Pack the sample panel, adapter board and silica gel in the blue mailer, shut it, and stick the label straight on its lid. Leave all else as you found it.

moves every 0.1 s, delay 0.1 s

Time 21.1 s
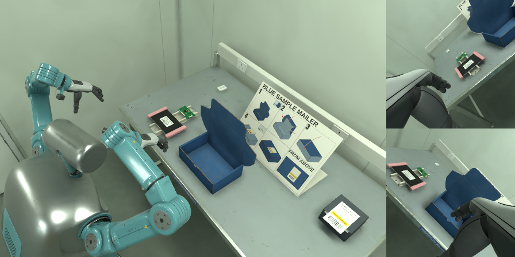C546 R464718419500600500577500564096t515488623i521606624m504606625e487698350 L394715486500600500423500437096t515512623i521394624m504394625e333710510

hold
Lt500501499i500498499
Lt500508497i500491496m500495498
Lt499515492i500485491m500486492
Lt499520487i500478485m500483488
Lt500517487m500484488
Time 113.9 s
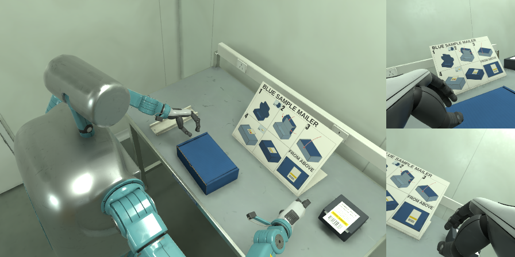C546 R589738373529580553575447540032t516527624i521567625m504582625e513699283 L504738468547579462417524449022t515471624i521435625m504434626e394700505

R526502466499499487500t500499500i500499500m500491500
R520501475499500490500t501514496i500490497m500498499
R510501487500500495500t499500500i500501500m500498500 L500500501
Rt500501500i500499500m500498500
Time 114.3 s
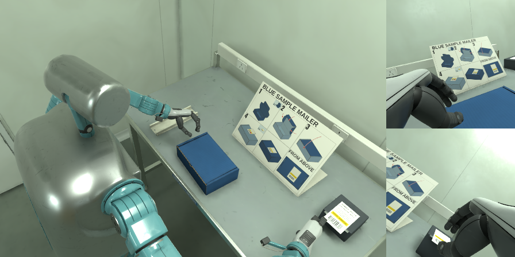C546 R601738359543574552562434543023t516529624i521564625m504571625e510700282 L504738468547579462417524449022t515471624i521435625m504434626e394700504

R501500500t501507498i500496499m500494499
Rt500496501i500503501m500498500
R500500500i500504501m500498500
Rm500500501 B502499500
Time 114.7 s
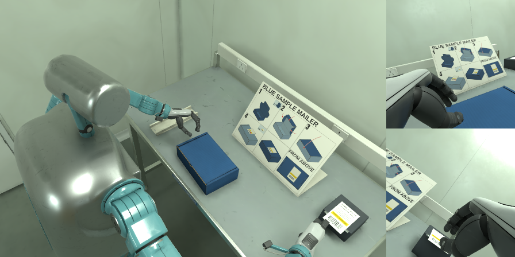C546 R602738358544573552561433543014t516535622i521561624m504567624e510701283 L504738468547579462417524449022t515472624i521435625m504434626e394700505

B511496500
B524490500
R503502501500500500500 B534486499
B533486499
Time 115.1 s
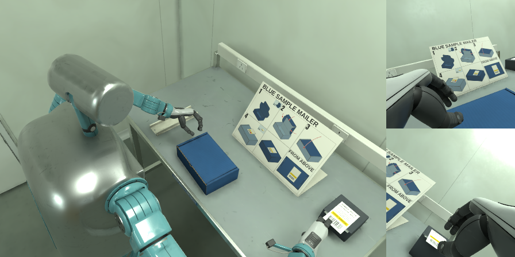C546 R606738359544573552561433543024t515527624i521566625m504567625e515701284 L508738469547579462418525449022t515472624i521435625m504434626e400700506

B522491500
L497499499
hold
hold
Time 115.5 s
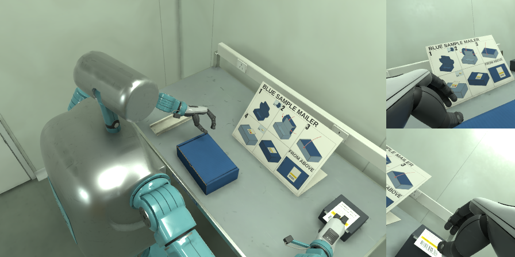C546 R618739361544573552561433543025t515527624i521567625m504567625e526701286 L520738472547580462417524449022t515471624i521435625m504434626e411700508

hold
hold
hold
R499509500503500496500
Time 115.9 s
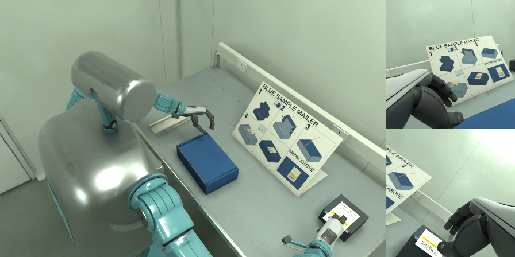C546 R617738361544573552561433543025t515527624i521567625m504567625e525701286 L519738472547580462417524449022t515471624i521435625m504434626e410700508

R500519501506500492500
R500527501508500489500
R500530502509500487500
R503529505508500488500
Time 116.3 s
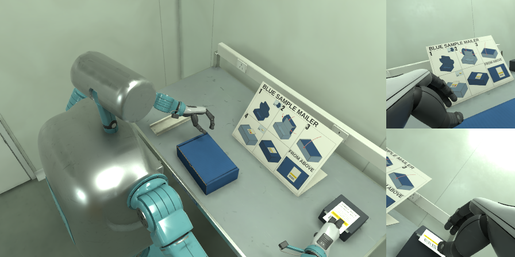C546 R617745362551564557554424537025t515527624i521567625m504567625e521713291 L519738472547580462417524449022t515471624i521435625m504434626e410700508

R506524508506500490500
R510515510504500494500
R513509510503500497500
R514504510
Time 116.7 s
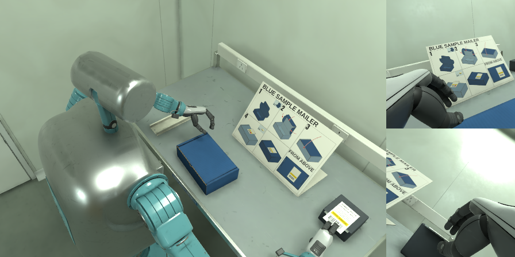C546 R620754365559550563542414530025t515527624i521567625m504567625e521726305 L519738472547580462417524449022t515471624i521435625m504434626e410700508

R513502509
R511500508
R509500506
R505500503
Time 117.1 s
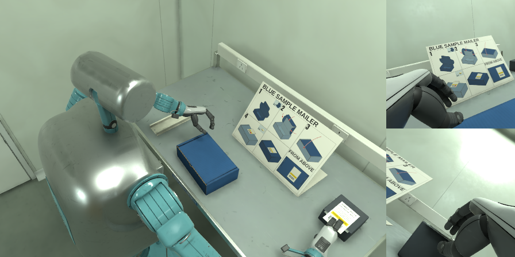C546 R626755369559549564541413529025t515527624i521567625m504567625e527726312 L519738472547580462417524449022t515471624i521435625m504434626e410700508

hold
R500500500
hold
Rt500503500i500497500m500497500
Rt500505500i500495500m500495500
Rt500505500i500495500m500495500
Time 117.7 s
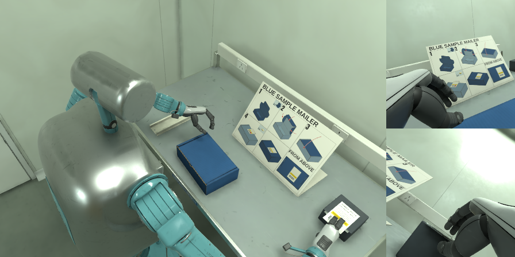C546 R627755370559549564541413529024t515527624i521566625m504566625e528725314 L519738472547579462417524449022t515471624i521435625m504434626e410700508

Rt500504500i500494500m500495500
Rt500504500i500494500m500495500
Rt500504500i500494500m500495500
Rt500504500i500494500m500494500
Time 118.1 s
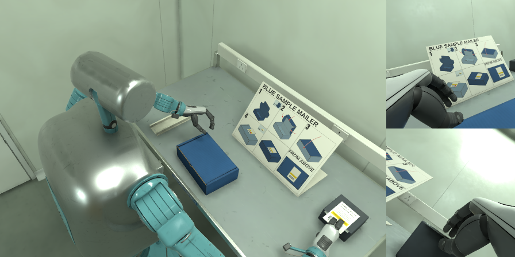C546 R627755370559549564541413529012t515533624i521559626m504560626e528725314 L519738472547579462417524449022t515471624i521435625m504434626e410700508

Rt500504500i500494500m500494500
Rt500504500i500494500m500494500
Rt500504500m500500499
Rt500503499i500497498m500497498
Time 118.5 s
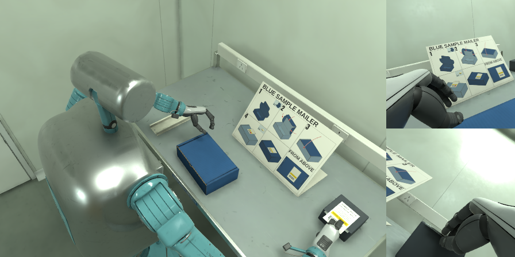C546 R627755370560549564541413529003t515536625i521553626m504555627e528725314 L519738472547579462417524449022t515471624i521435625m504434626e410700508

Rt501508497i499494497m500496497
Rt501512495i499491496m500494497
Rt501512495
Rt501511496m501493497
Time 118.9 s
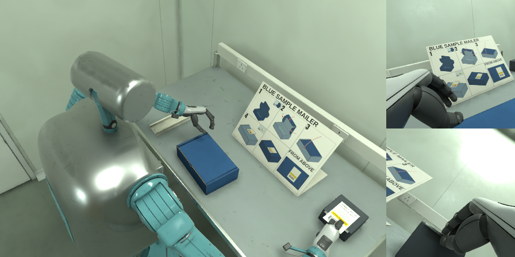C546 R627755370560549564540413529000t515539624i521552625m504555626e528725314 L519738472547579462417524449022t515471624i521435625m504434626e410700508

Re498504504
Re495508508
Re494509510
Rm500494498e494509510
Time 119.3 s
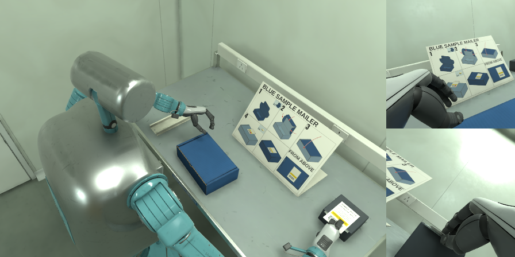C546 R627754370560548564540413528000t516539623i521552625m504554625e527727315 L519738472547579462417524449022t515471624i521435625m504434626e410700508

Re495509511
Re495509512
Re496508513
R500501499
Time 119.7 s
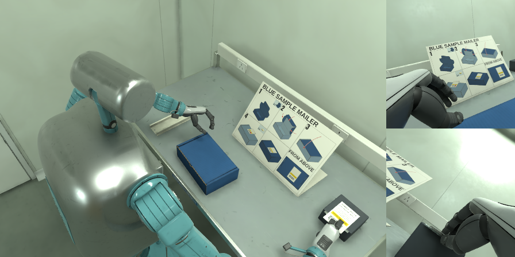C546 R627754370560548564540413528000t515539623i521552625m504554626e525730320 L519738472547579462417524449022t515471624i521435625m504434626e410700508

R499498499e496504502
R497493498
R495487496
R493479494
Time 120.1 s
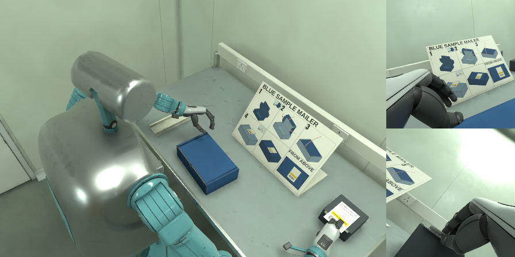C546 R627753370560549564541413529000t515540623i521552625m504553626e523732322 L519738472547580462417524449022t515471624i521435625m504434626e410700508

R492474493
R491472495
R489471496
R484472500500500500500
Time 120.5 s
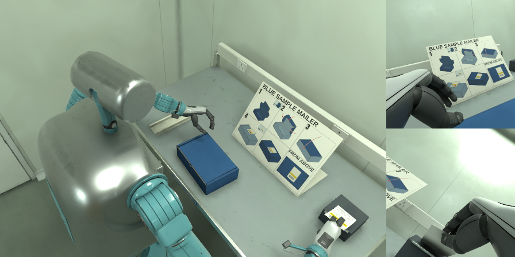C546 R623743367559549563541414529000t515541623i521551625m504552625e518731312 L519738472547579462417524449022t515471624i521435625m504434626e410700508

R477477508
R471484516500500500500
R465491524
R461495530500501500500
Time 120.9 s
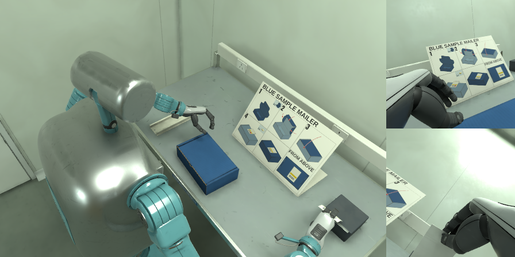C546 R614733370559550563541414529000t515541623i521551625m504552625e512730302 L519738472547579462417524449022t515471624i521435625m504434626e410700508

R459497532
R458497533500500500500
R458498533
R458498533t501508497i499491496m500497498
